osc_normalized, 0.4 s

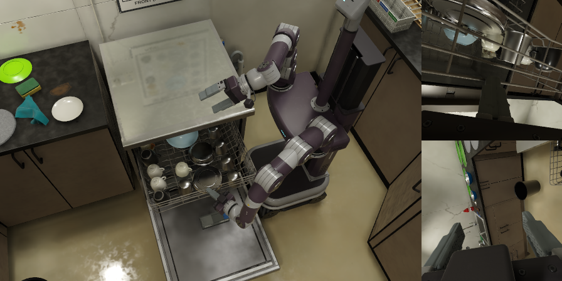R 512 97 1203, 89 -8 -45, -45 -1 -89, 94. L 540 173 641, 43 -87 -23, 87 47 -13, 0. Base. Camera 753 857 2241, -16 -50 -85, -95 31 0

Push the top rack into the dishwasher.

[0.000, 0.000, 0.000, 0.000, 0.000, 0.000, -1.00, 0.012, -0.569, 0.003, 0.061, -0.051, -0.311, 1.00, 0.000, 0.000, 0.000]
